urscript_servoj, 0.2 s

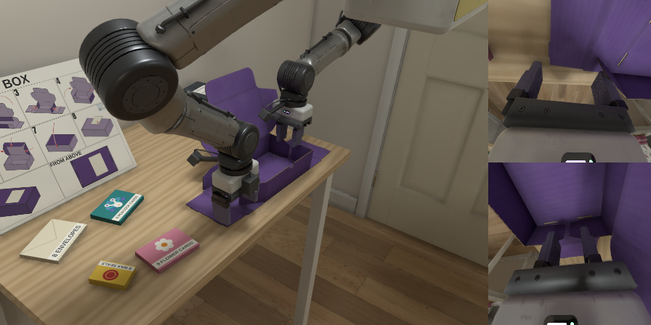R joints 39 27 -97 108 36 -78 1, 277 -63 869, 0 0 -100, 100 -2 0, 37. L joints 44 53 -115 115 28 -52 88, 220 243 842, 0 -9 -100, -2 -100 9, 84. Torso joints 707. Base. Camera -238 873 1408, 50 -71 -51, -80 -60 5
servoj([0.6811, 0.4697, -1.6997, 1.8770, 0.6287, -1.3690, 0.0164]) # right
rq_move(156) # right
servoj([0.7652, 0.9203, -1.9994, 2.0084, 0.4887, -0.9021, 1.5412]) # left
rq_move(26) # left
set_torso([0.707])
set_base([0.000, 0.000, 0.0000])

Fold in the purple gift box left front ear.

servoj([0.6784, 0.4686, -1.7004, 1.8651, 0.6383, -1.3615, 0.0091]) # right
rq_move(155) # right
servoj([0.8037, 0.8838, -2.0129, 1.9927, 0.5261, -0.9094, 1.5472]) # left
set_torso([0.705])
